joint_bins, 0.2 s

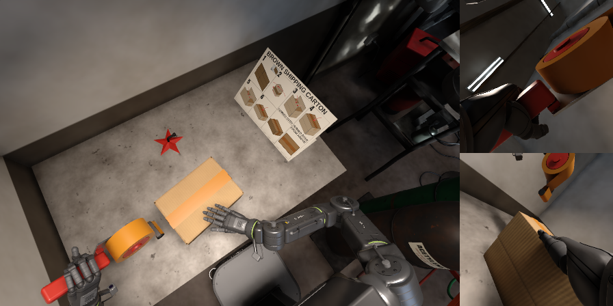R joints 28 31 -67 129 2 -64 44, 396 33 914, 28 20 -94, 74 58 34, 24, tips 46 87 63, 22 120 83, 4 128 86, -15 121 83, -34 103 72. L joints 1 35 24 110 -31 34 40, 512 369 1206, 98 -7 18, 19 62 -76, 0, tips 12 -21 105, 15 -26 79, 5 -25 71, -4 -26 70, -14 -27 69. Torso joints 762. Base. Camera 375 111 1821, 25 -25 -94, -53 -85 8

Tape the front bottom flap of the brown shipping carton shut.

128 128 128 128 128 128 128 30 128 128 128 128 128 127 128 128 128 128 128 127 128 128 128 129 133 127 130 127 125 130 0 128 128 128 128 128 128 128 128 128 128 128 128 128 128 128 128 128 128 128
